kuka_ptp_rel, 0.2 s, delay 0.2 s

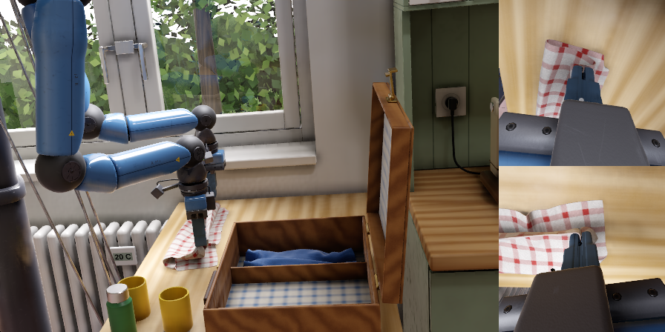R joints -17 -19 107 0 -88 36, 303 -147 59, 0 0 -100, -33 -94 0, 3. L joints -9 5 84 0 -89 68, 460 158 62, 0 0 -100, 86 -51 0, 2. Torso joints 841. Base. Camera -165 -1516 659, 39 87 -28, 90 -43 -10

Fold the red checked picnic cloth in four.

R: PTP_REL {A1 -0.48, A2 -0.01, A3 -0.05, A4 -0.05, A5 -0.15, A6 0.31}
R: GRIP(4.5)
L: PTP_REL {A1 0.76, A2 -1.20, A3 1.46, A4 0.34, A5 -0.35, A6 -0.02}
L: GRIP(0.0)
